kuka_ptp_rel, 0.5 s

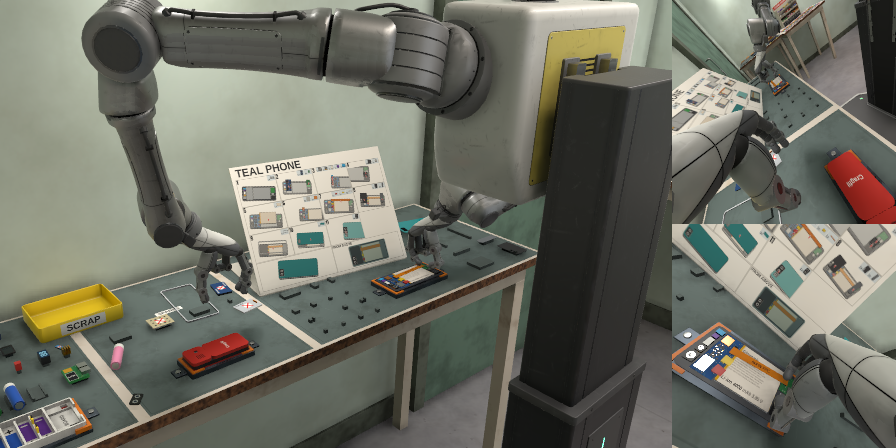R joints 15 52 -73 122 0 -71 86, 402 -214 23, -16 1 -99, 99 -4 -16, 13, tips 16 30 122, 18 71 123, 7 47 80, -11 44 71. L joints 83 63 -146 102 25 24 23, 476 310 97, 0 0 -100, 3 100 0, 63, tips 12 -11 134, 25 -91 135, 6 -90 135, -11 -43 72. Torso joints 899. Base. Camera -518 901 697, 69 -62 -37, -66 -75 2

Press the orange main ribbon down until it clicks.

R: PTP_REL {A1 -0.39, A2 0.03, A3 -0.09, A4 0.35, A5 -0.45, A6 -0.22, A7 0.11}
R: GRIP(13.5)
R: SET_index({index_x -0.8, index_y 0.5, index_z 1.2})
L: GRIP(63.7)
